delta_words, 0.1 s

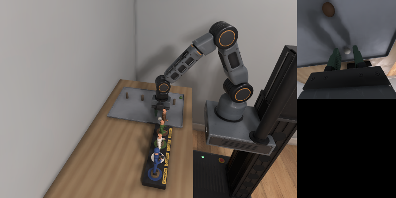R 84 647 772, 1 100 0, 98 -1 -19, 35. Base. Camera 683, 2 58 81, 100 -3 0

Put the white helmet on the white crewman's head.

R down 1 B500500500
